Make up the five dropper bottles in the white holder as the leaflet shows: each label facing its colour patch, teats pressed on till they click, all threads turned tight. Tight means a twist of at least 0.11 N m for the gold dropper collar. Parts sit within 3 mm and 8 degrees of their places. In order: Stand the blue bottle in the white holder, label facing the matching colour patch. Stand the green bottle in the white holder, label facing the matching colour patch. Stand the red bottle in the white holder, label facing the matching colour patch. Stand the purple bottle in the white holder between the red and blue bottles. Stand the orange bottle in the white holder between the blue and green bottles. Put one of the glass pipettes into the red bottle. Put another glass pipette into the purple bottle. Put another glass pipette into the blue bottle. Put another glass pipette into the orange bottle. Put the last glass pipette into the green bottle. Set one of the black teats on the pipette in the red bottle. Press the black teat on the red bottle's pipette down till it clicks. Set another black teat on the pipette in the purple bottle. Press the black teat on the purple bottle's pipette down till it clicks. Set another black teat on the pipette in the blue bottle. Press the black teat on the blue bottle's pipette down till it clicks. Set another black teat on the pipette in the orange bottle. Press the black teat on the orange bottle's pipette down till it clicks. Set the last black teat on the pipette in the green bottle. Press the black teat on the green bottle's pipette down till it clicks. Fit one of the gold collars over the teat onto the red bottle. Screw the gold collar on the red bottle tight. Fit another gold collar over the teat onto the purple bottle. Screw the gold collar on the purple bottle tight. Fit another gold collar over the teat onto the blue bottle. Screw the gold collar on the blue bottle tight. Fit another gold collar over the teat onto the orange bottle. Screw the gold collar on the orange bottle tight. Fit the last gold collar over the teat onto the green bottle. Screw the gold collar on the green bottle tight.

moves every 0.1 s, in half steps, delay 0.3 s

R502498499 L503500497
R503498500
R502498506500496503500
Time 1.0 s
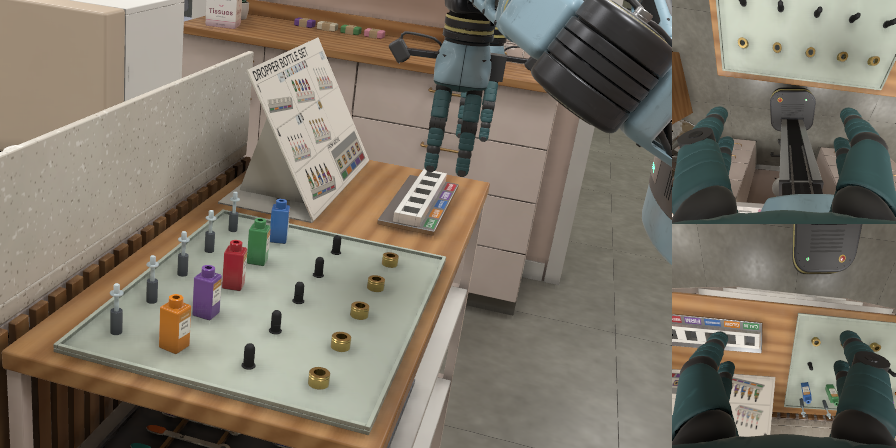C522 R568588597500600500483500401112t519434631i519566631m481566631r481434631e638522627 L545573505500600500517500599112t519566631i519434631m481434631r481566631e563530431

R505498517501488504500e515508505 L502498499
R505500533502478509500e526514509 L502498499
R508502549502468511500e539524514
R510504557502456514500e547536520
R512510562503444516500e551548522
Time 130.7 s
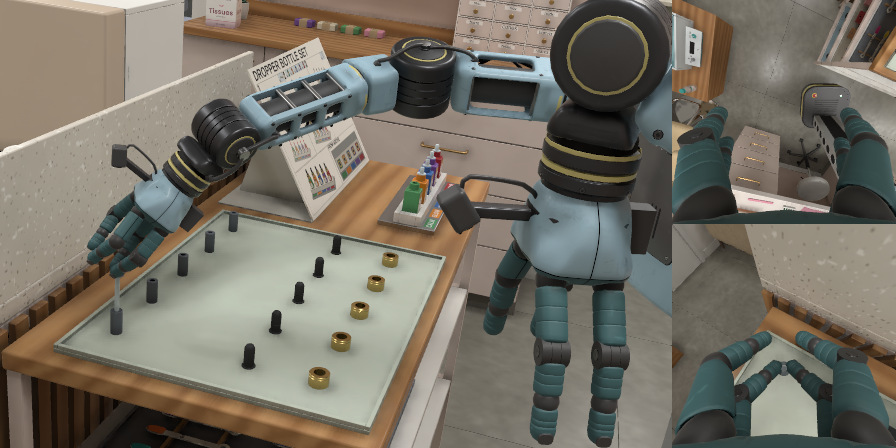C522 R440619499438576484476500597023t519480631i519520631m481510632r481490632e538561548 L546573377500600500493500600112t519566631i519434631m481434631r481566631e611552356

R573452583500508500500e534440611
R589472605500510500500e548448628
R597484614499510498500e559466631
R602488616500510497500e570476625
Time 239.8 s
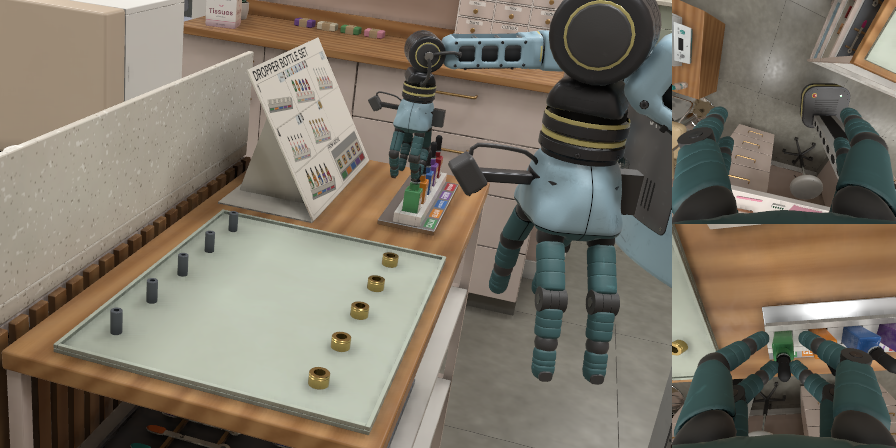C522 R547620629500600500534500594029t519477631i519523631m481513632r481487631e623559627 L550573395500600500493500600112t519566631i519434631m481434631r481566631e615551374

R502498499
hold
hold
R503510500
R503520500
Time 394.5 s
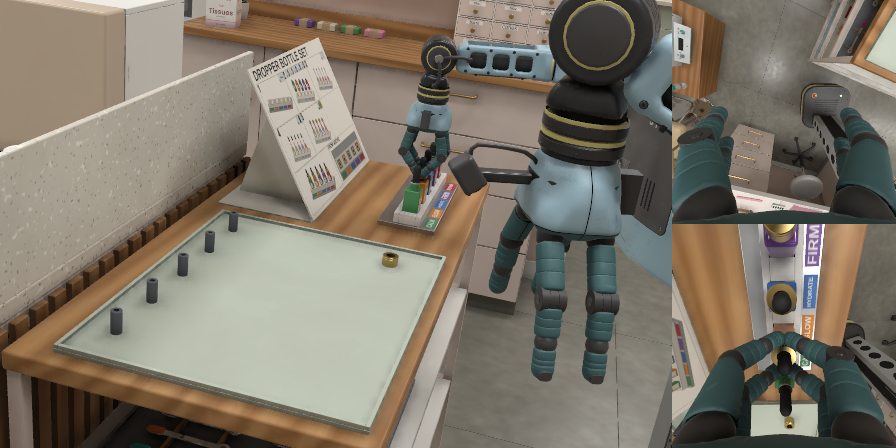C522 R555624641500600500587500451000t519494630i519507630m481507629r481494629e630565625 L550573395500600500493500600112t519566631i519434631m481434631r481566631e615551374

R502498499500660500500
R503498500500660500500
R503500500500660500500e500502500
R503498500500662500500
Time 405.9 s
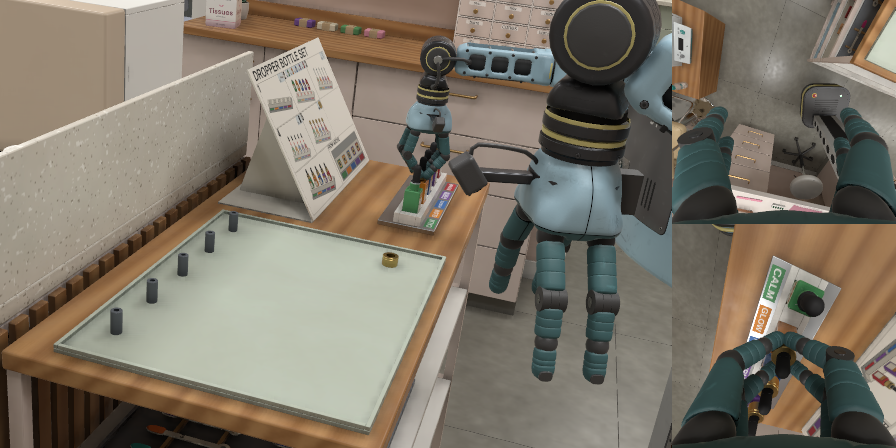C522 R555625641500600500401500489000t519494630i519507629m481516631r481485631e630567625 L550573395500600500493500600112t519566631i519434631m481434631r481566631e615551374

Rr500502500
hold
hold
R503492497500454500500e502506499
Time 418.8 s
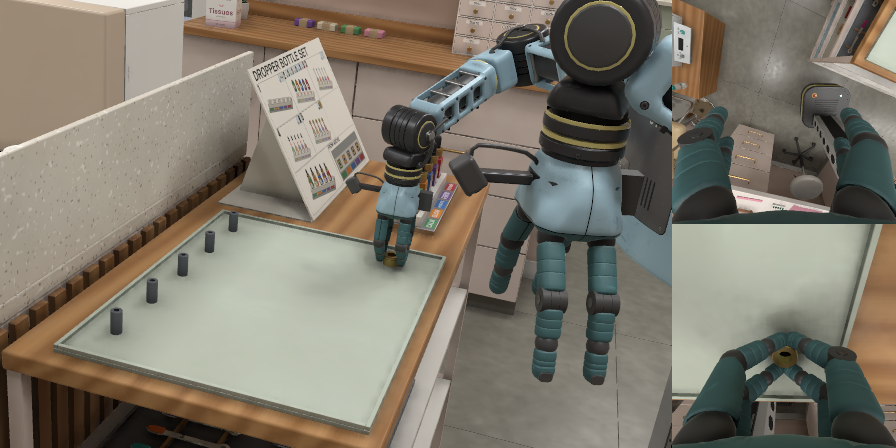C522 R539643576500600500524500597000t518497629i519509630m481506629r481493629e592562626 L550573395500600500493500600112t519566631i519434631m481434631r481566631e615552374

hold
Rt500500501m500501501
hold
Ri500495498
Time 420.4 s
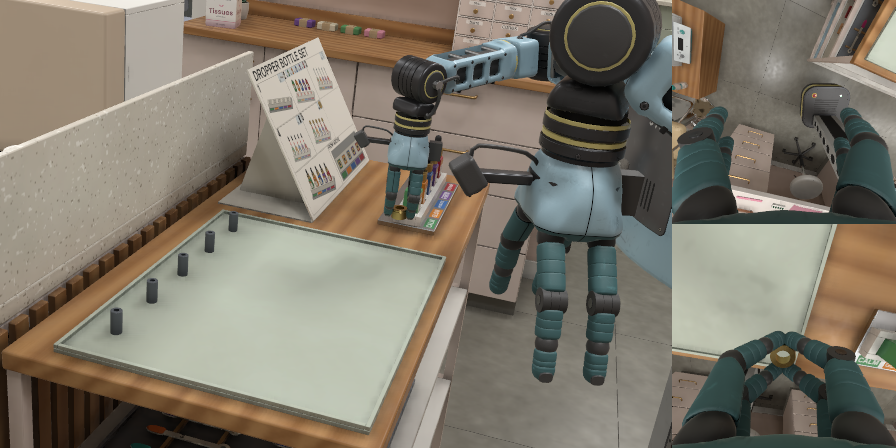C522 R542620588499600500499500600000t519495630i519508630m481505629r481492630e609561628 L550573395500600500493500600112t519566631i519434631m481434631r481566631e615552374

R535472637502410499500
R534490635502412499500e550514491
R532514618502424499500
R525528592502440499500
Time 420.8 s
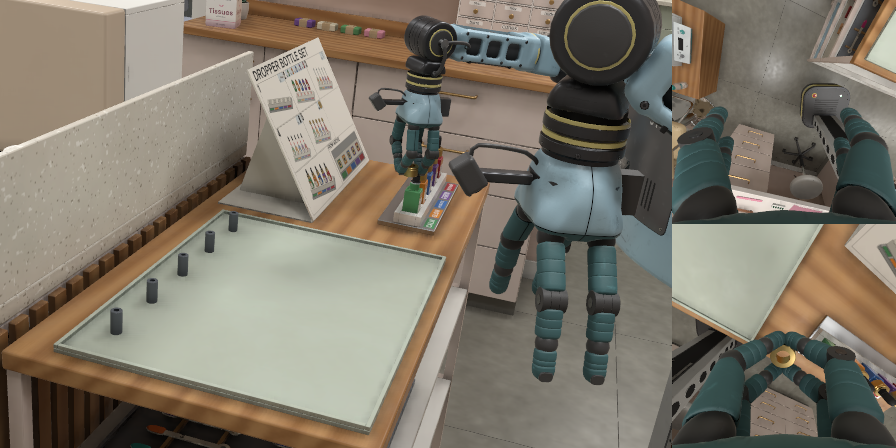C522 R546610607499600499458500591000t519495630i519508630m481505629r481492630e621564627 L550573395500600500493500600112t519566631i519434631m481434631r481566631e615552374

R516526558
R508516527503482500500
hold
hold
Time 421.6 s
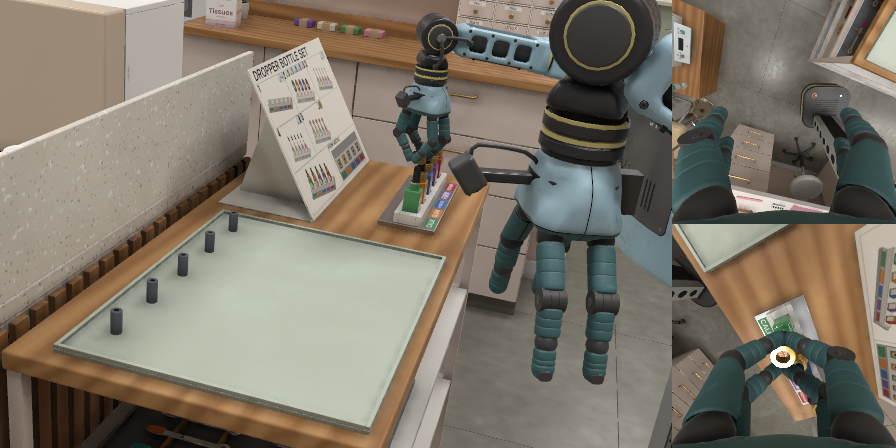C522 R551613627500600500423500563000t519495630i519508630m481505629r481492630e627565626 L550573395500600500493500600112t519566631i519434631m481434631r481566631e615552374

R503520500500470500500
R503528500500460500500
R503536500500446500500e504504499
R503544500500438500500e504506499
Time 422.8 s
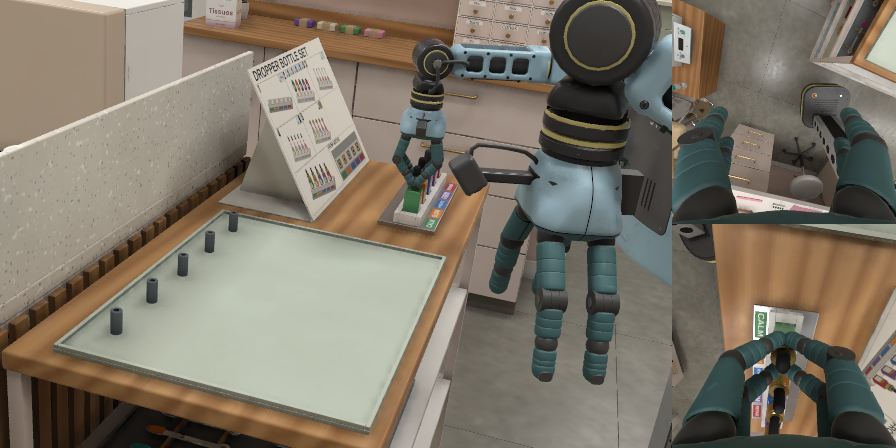C522 R551624627500600500401500514000t519495630i519508630m481505629r481492630e627565626 L550573395500600500493500600112t519566631i519434631m481434631r481566631e615551374

R503502500501574502500
R503502500501620502500e502506499
R503502500500646500500
R503502500500658500500e504508499
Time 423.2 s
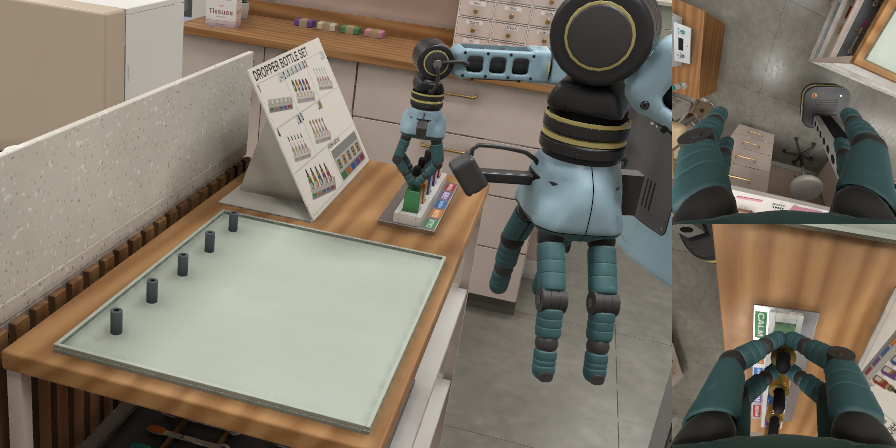C522 R551624627500600500401500517000t519495630i519508630m481505629r481492630e627565626 L550573395500600500493500600112t519566631i519434631m481434631r481566631e615551374

R503502500500662500500
R503502500500664500500e504506499
R503502500500664500500
R503502500500664500500e502508499
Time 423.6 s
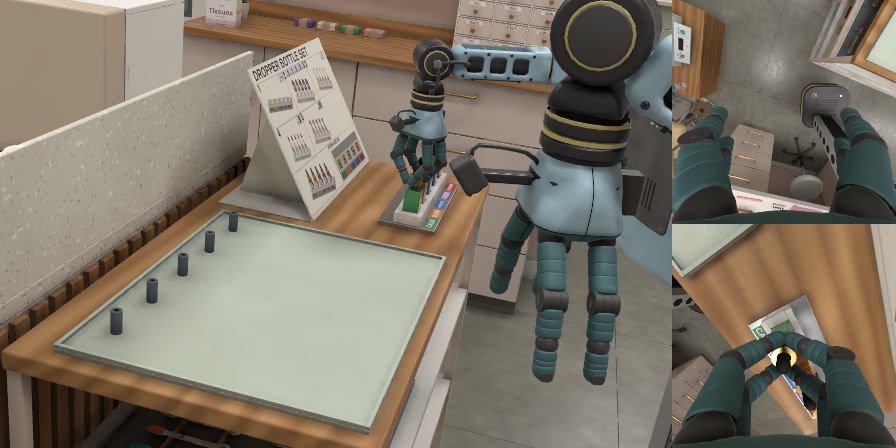C522 R551624627500600500444500583000t519494630i519508630m481506629r481493630e627566626 L550573395500600500493500600112t519566631i519434631m481434631r481566631e615551374

R503502500500664500500
R503502500501664502500t499503498e502508499
R503500500500664500500t499504497
R501500502500664500500t498506496e502510499
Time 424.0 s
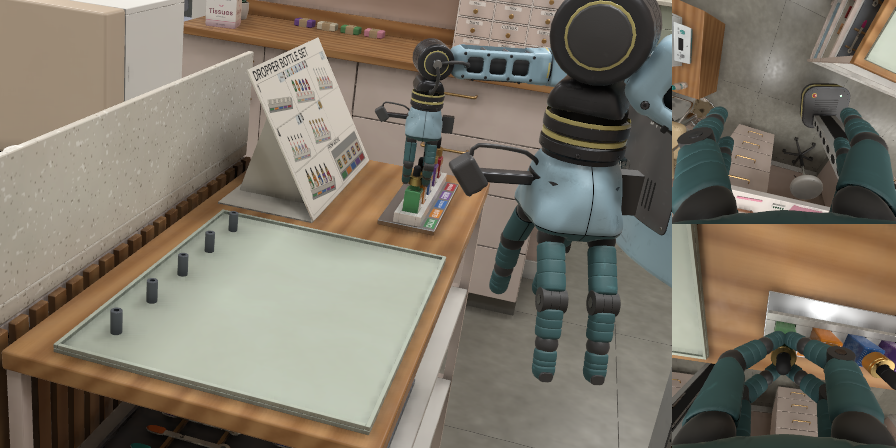C522 R551624627500600500520500598000t519494630i519508630m481506629r481493630e628566626 L550573395500600500493500600112t519566631i519434631m481434631r481566631e615551374

R501500502500664500500t498507496
R502500499500662500500t499508497m500496498
R503500500500660500500t499508497m500494497e497504500
R503500500500660500500t500509497m500491496
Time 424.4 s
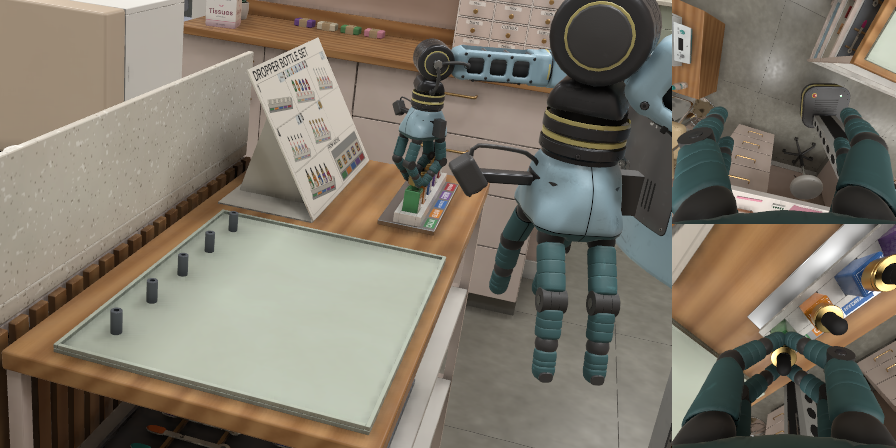C522 R551624627500600500594500535000t518495629i519508630m481506629r481493630e628568626 L550573395500600500493500600112t519566631i519434631m481434631r481566631e615551374

R503500500500662500500m500489494e499510498
R503500500500662500500t501508497m500487493
R503500500500662500500m500486493e499510498
R503500500500662500500t501505498m500485492
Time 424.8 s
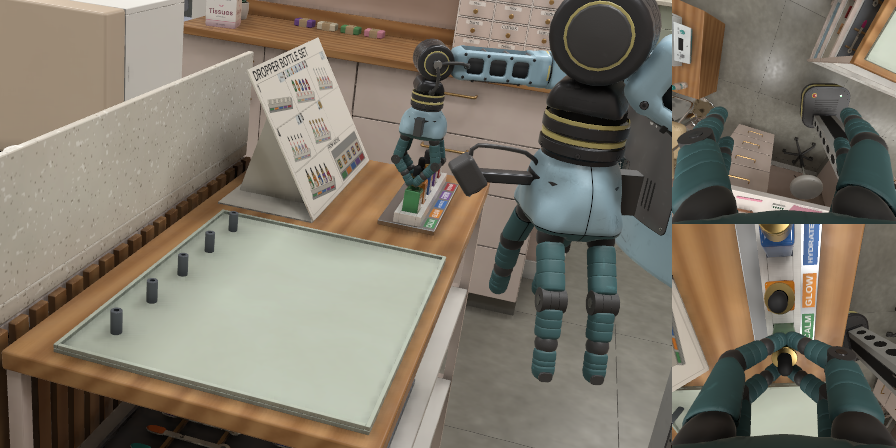C522 R551624627500600500586500448000t518497629i519509630m481505629r481493630e628568626 L550573395500600500493500600112t519566631i519434631m481434631r481566631e615551374

R502500499500662500500t500501499m500493497e497506500
R502500499500662500500t499499499m500498499
R502500499500660500500t499499500m500500499e497506500
R503500500500660500500m500500499
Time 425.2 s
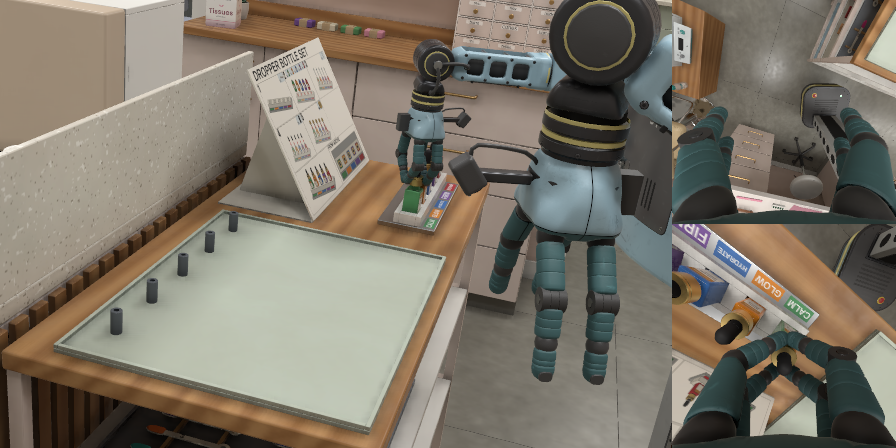C522 R551624627500600500512500401000t520497629i519509630m481502628r481491631e628569625 L550573395500600500493500600112t519566631i519434631m481434631r481566631e615551374

R503500500498662501500t499502499m500498499e500514497
R503500500498636501500t499504498m500496499
R503500500498588501500t499505498m500493499
R503500500500542500500t499507497m500491498
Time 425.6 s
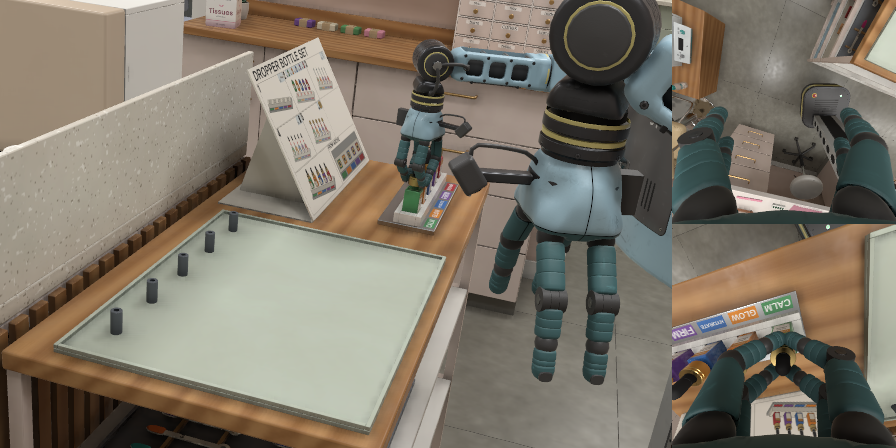C522 R551625627500600500430500428000t519494630i519508630m481505628r481492630e628570625 L550573395500600500493500600112t519566631i519434631m481434631r481566631e615551374

Rt499507497m500490496
Rt499508497m500489495
hold
hold
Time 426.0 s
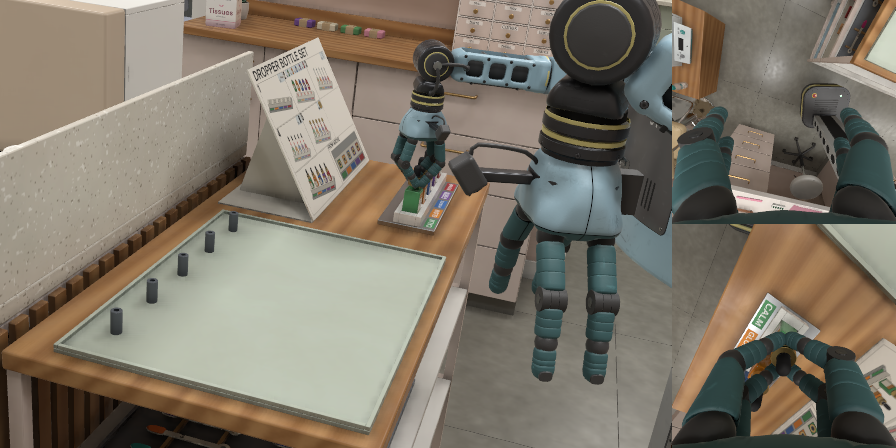C522 R551625627500600500405500469000t518496629i519508630m481504629r481492630e628571625 L550573395500600500493500600112t519566631i519434631m481434631r481566631e615551374

Rt500491501i500506501m500509502r500494500
Rt500481501m500513502
hold
Rt500481500m500514502
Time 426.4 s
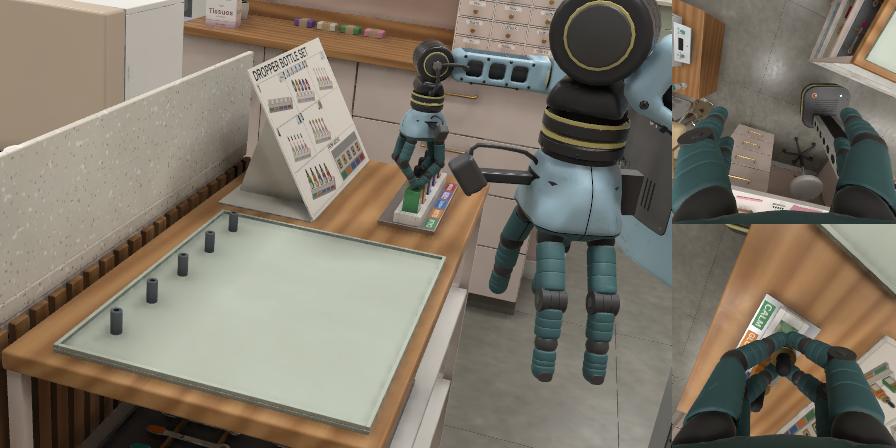C522 R551625627500600500405500470000t518497629i519509630m481503629r481491631e628571625 L550573395500600500493500600112t519566631i519434631m481434631r481566631e615551374

Rt500498500i500502500m500507501
Rt500506500m500501500
Rt500509501m500497500
hold
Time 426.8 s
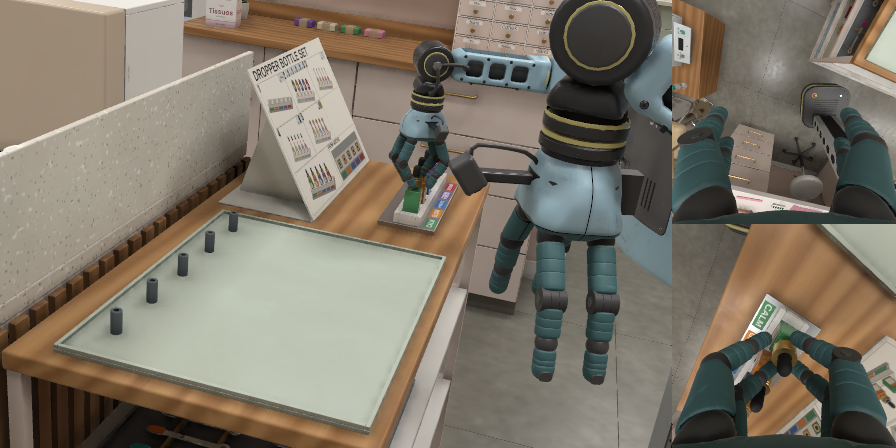C522 R551625627500600500405500470020t519478630i519514631m481515631r481486631e628571625 L550573395500600500493500600112t519566631i519434631m481434631r481566631e615551374

Rt500503500
Rt500501500
hold
hold
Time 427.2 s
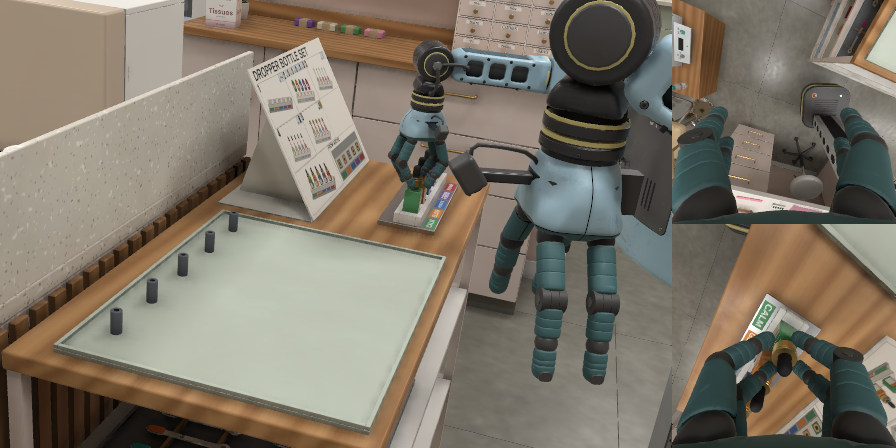C522 R551625627500600500405500470015t518485631i519515631m481515631r481485631e628571625 L550573395500600500493500600112t519566631i519434631m481434631r481566631e615551374

R503496500500476500500
R503496500500450500500
R503494500500430500500e500498500
R502496499500418500500
R502496499500396500500
R502498499500372500500e498496501
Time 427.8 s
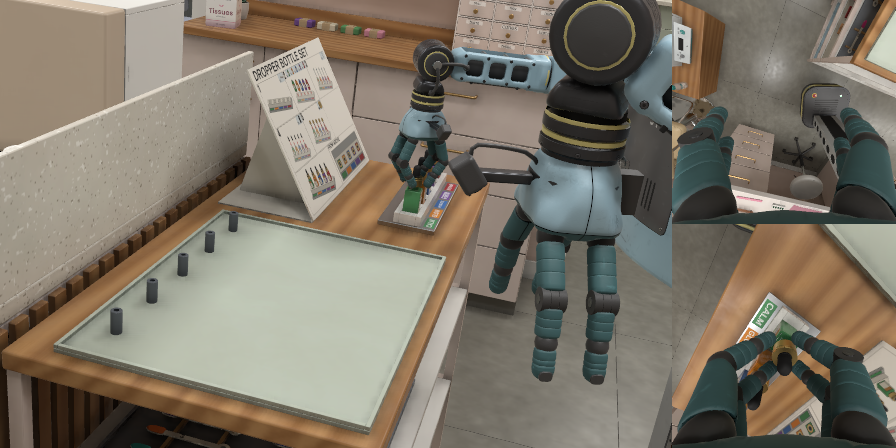C522 R551624627500600500410500455015t518484631i519515631m481515631r481485631e628570625 L550573395500600500493500600112t519566631i519434631m481434631r481566631e615551374

R503498500500354500500
R503498500500344500500e503498500
R503498500500340500500
R500498500500340500500e496498501
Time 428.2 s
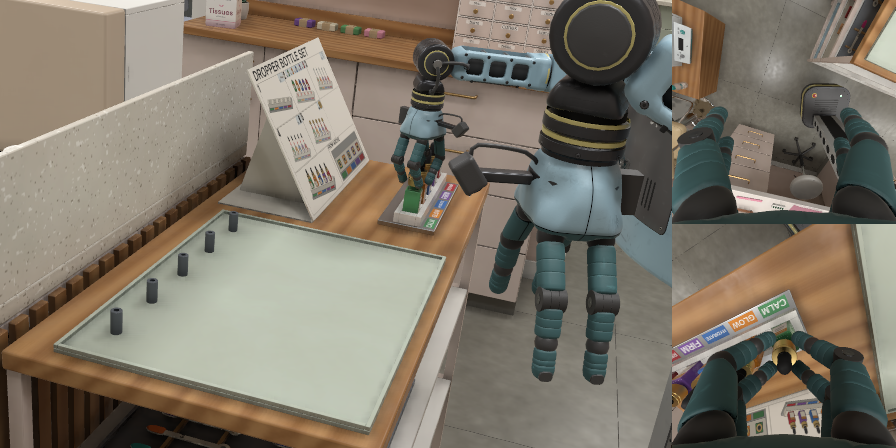C522 R551624627500600500451500413015t518484631i519516631m481515631r481485631e628570625 L550573395500600500493500600112t519566631i519434631m481434631r481566631e615552374

R500500500500340500500
R502500499500340500500e503498500
R503500500500340500500
R503498500500338500500e500496500
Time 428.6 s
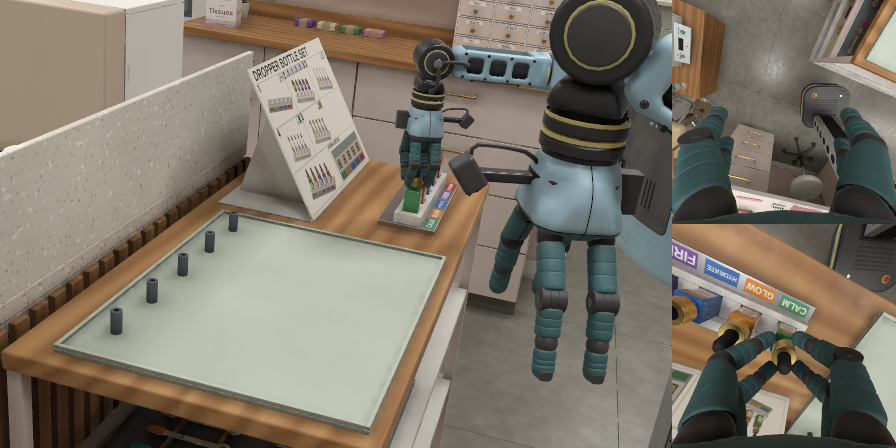C522 R551624627500600500536500407015t518484631i519516631m481515631r481485631e627569626 L550573395500600500493500600112t519566631i519434631m481434631r481566631e615552374

R503498500500338500500
R502498499500338500500e503498500
R502500499500340500500
R503500500498340501500e500498500
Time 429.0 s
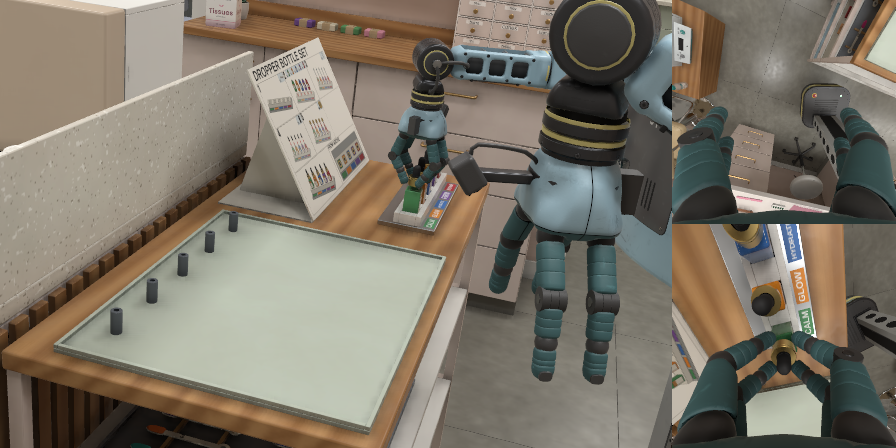C522 R551624627501600500595499470015t518484631i519516631m481515631r481485631e627568626 L550573395500600500493500600112t519566631i519434631m481434631r481566631e615551374

R503500500498340501500
R503498500498340501500e500498500
R503498500500340500500
R503498500500340500500e500498500
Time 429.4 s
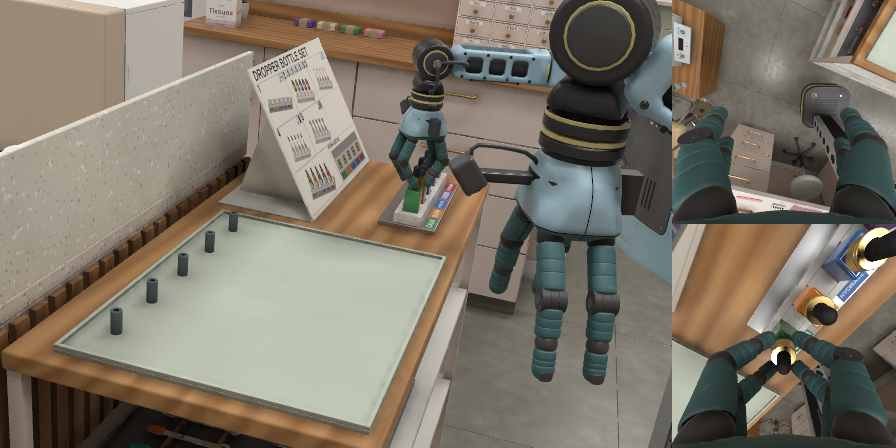C522 R551624627501600500583500556015t518484631i519516631m481515631r481485631e627567626 L550573395500600500493500600112t519566631i519434631m481434631r481566631e615551374

R502498499500338500500
R502498499498338501500e500498500
R503500500498338501500
R503500500500340500500e500498500
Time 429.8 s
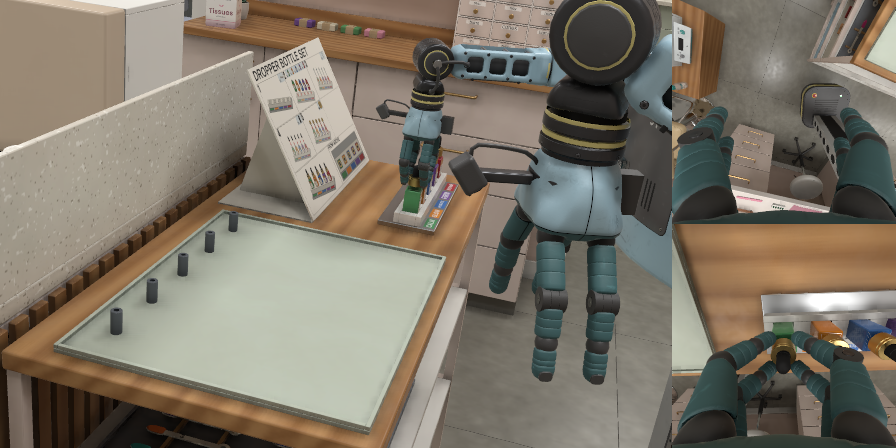C522 R551624627500600500508500600015t518484631i519516631m481515631r481485631e628566626 L550573395500600500493500600112t519566631i519434631m481434631r481566631e615551374

R503500500500340500500
R503498500500348500500e500498500
R503498500500388500500
hold
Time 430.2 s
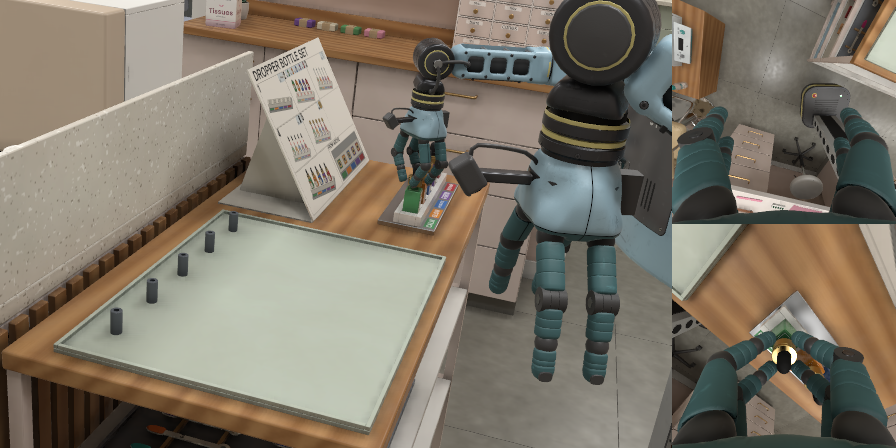C522 R551624627500600500427500569015t518484631i519516631m481515631r481485631e628566626 L550573395500600500493500600112t519566631i519434631m481434631r481566631e615551374

hold
R502500499500492500500
hold
hold
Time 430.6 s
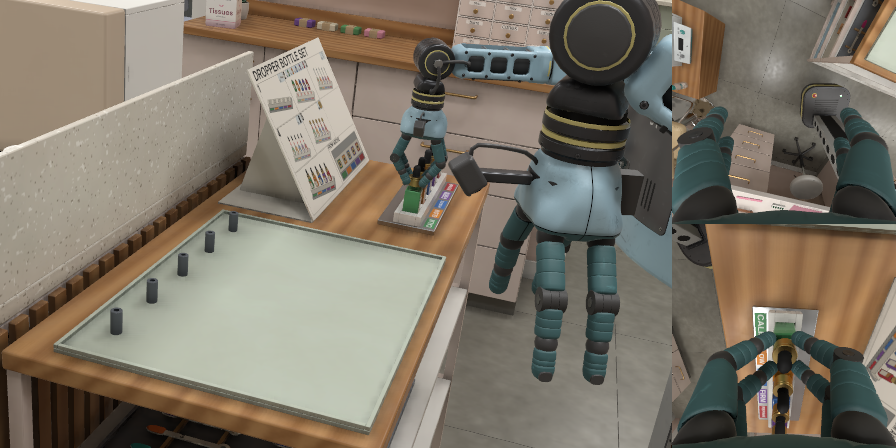C522 R551624627500600500401500517015t518484631i519516631m481515631r481485631e628565626 L550573395500600500493500600112t519566631i519434631m481434631r481566631e615551374

hold
Rt500512498i500487497m500488496r500512497
hold
Rm500489497
Rt500506499i500493498m500491497r500508498
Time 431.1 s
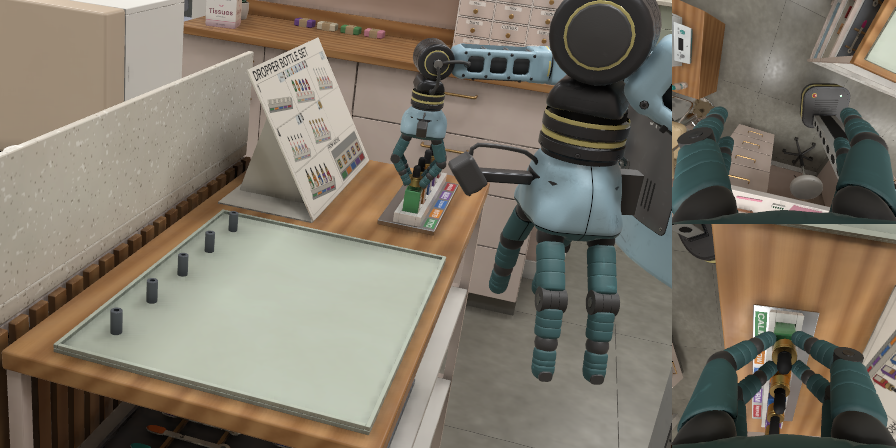C522 R551624627500600500401500515015t518484631i519516631m481515631r481485631e628565626 L550573395500600500493500600112t519566631i519434631m481434631r481566631e615551374

Rt500506498i500490496m500487496r500510497
Rt500503499i500491496m500486495r500513495
Ri500494498m500491497r500508497
Rt500502499i500496498m500495497r500505498
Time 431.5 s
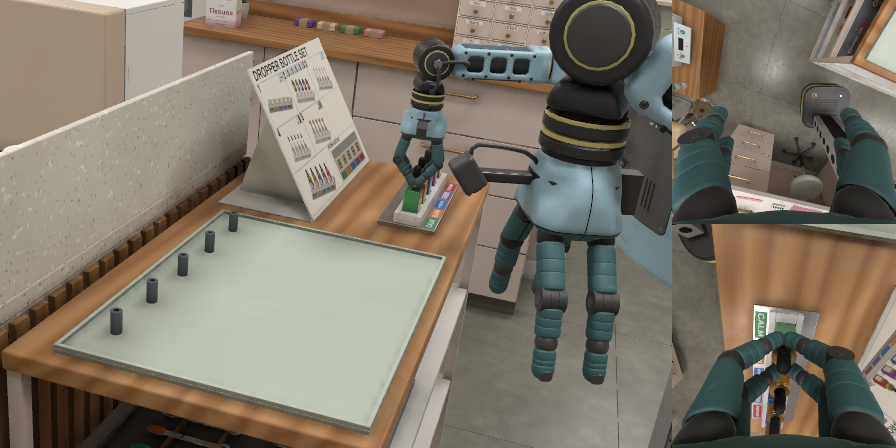C522 R551624627500600500401500515000t519494630i519507630m481507629r481493629e628565626 L550573395500600500493500600112t519566631i519434631m481434631r481566631e615551374

Rm500496498r500504498
Rm500497498r500503498
Ri500494497
Ri500490495
Ri500487493
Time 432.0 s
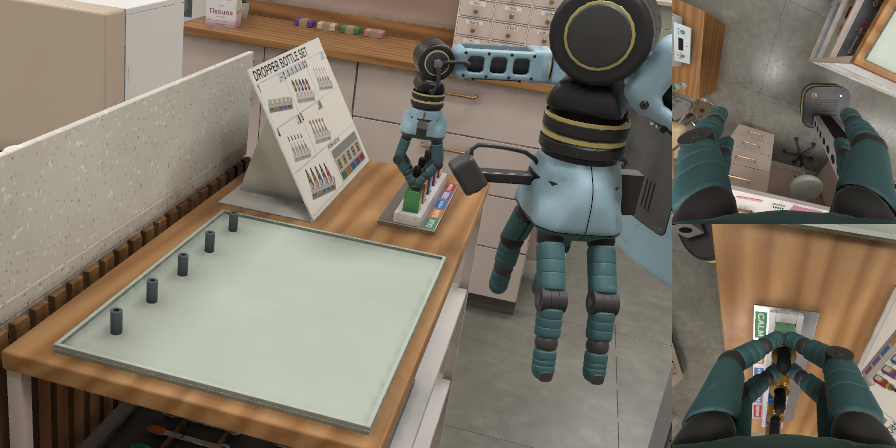C522 R551624627500600500401500515000t519493631i519507630m481507630r481493630e628565626 L550573395500600500493500600112t519566631i519434631m481434631r481566631e615551374

Ri500489494
R501498502500504500500i500495497
R501500502500540500500i500497498r500506497
R503500500500588500500i500497499r500510495e502508499
R503500500500628500500i500497499r500506497
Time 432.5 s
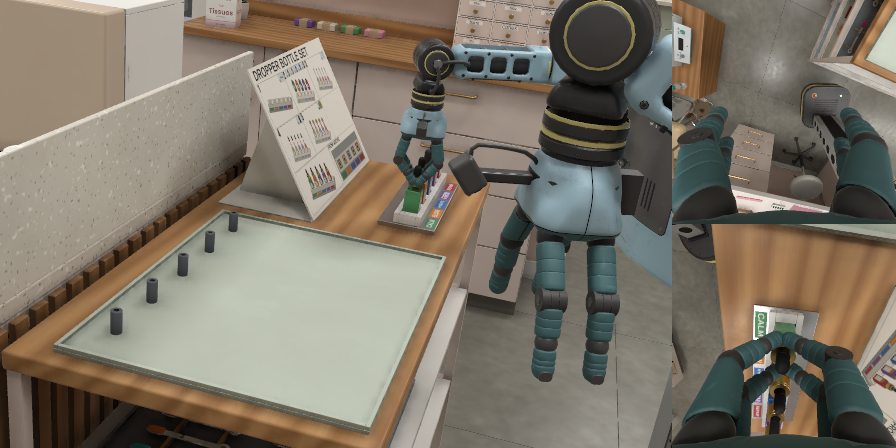C522 R551624627500600500401500516000t519493631i519505629m481506630r481493630e628565626 L550573395500600500493500600112t519566631i519434631m481434631r481566631e615551374

R503500500500650500500i500494498m500496498r500504499
R503500500501658502500i500491496r500502499e504504499
R502500499501660502500i500489495
R502500499501660502500i500489495e504508499
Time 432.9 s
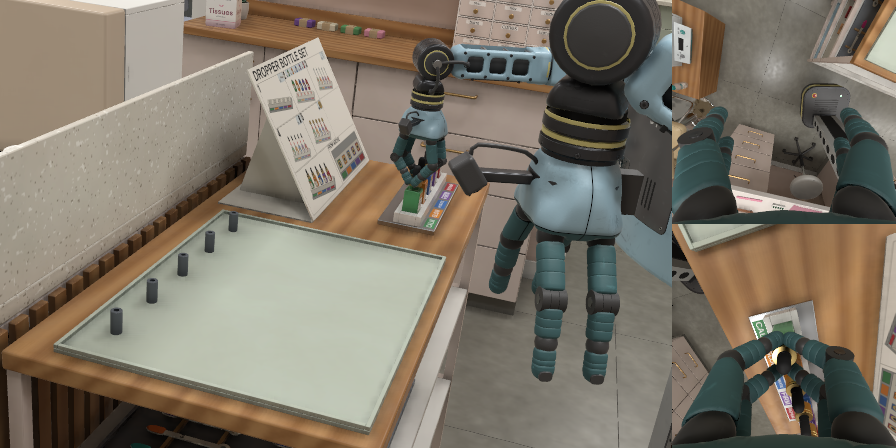C522 R551624627500600500426500567000t519493631i519506629m481508630r481495629e627566626 L550573395500600500493500600112t519566631i519434631m481434631r481566631e615551374

R502500499500660500500i500495497
R503500500500662500500i500498498r500506497e497508500
R503498500500662500500i500498499r500509496
R503498500501662502500i500497498r500511495e502508499
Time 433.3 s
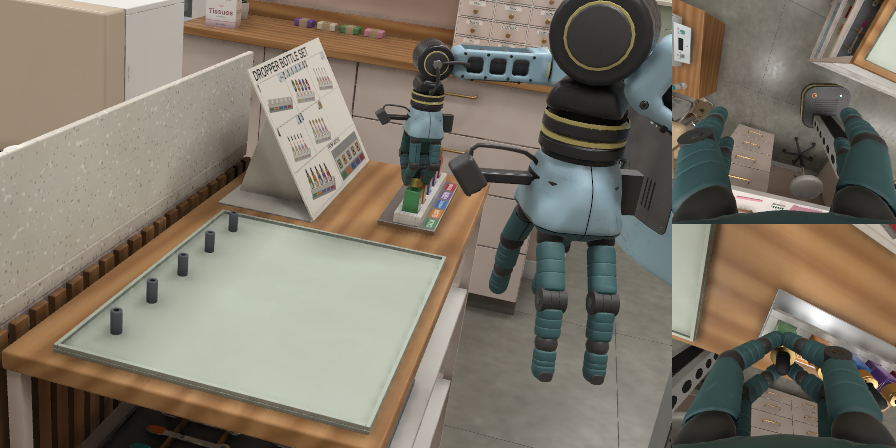C522 R551624627500600500506500600000t519492631i519504629m481507630r481494629e628566626 L550573395500600500493500600112t519566631i519434631m481434631r481566631e615551374

R503498500501660502500i500494498r500505498
R502500499501660502500i500491496r500503499e502508499
R502500499500660500500i500489495r500502499
R502500499500662500500i500487494e497506500
